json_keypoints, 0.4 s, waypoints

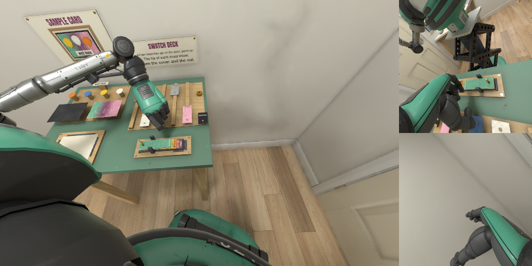R 502 -129 1255, 63 78 -4, 78 -62 11, 96, tips 15 -12 123, 21 106 124, 4 106 125, -13 107 122, -28 104 102. L 361 308 865, -1 1 -100, 55 83 0, 24, tips 16 -20 107, 16 -74 107, 6 -44 74, -10 -40 66, -22 -40 59. Base. Head 23 47. Camera 144 31 1244, 50 26 -82, 38 -92 -6
{"right": {"points": [426.7, -222.3, 1260.3, 457.1, -93.0, 1249.1, 547.1, -165.1, 1261.8], "thumb": [14.9, -12.0, 123.1], "index": [21.1, 105.7, 124.2], "middle": [3.9, 106.4, 125.3], "ring": [-12.6, 106.7, 121.6], "little": [-28.1, 104.4, 102.2]}, "left": {"points": [361.8, 306.8, 985.1, 373.4, 326.1, 865.1, 348.9, 289.3, 865.0], "thumb": [16.3, -19.6, 106.6], "index": [16.4, -73.8, 107.3], "middle": [6.1, -43.8, 74.2], "ring": [-9.6, -39.9, 65.9], "little": [-21.6, -39.5, 59.3]}, "base": [0.0, 0.0, 0.000], "head": [0.396, 0.815]}

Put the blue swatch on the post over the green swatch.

{"right": {"points": [426.4, -222.5, 1260.4, 456.8, -93.2, 1249.2, 546.8, -165.3, 1262.0], "index": [21.1, 105.6, 124.2]}, "left": {"points": [403.1, 330.2, 980.1, 403.3, 353.1, 860.2, 403.2, 308.7, 860.0], "index": [16.3, -73.9, 107.2], "middle": [6.1, -43.9, 73.5], "ring": [-9.7, -39.8, 65.9], "little": [-21.0, -39.6, 58.8]}, "base": [-0.1, -0.1, 0.000]}
